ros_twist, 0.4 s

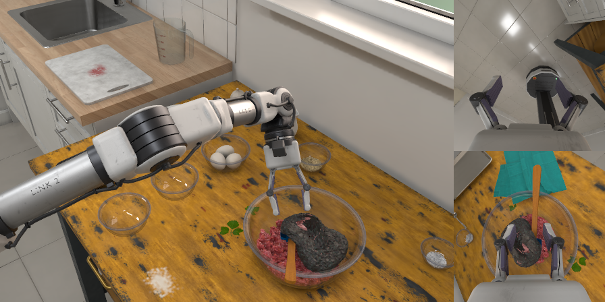R 342 -815 176, -64 -24 -73, -12 97 -21, 52. L 679 247 168, 0 0 -100, 0 -100 0, 96. Camera -346 -763 855, 78 9 -62, 12 -99 0

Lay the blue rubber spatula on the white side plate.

right_twist: {linear: {x: -0.034, y: 0.008, z: -0.068}, angular: {x: 0.04, y: -0.10, z: -0.16}}
right_gripper: {position: 0.052}
left_twist: {linear: {x: 0.002, y: -0.001, z: -0.001}, angular: {x: 0.00, y: 0.00, z: 0.00}}
left_gripper: {position: 0.096}
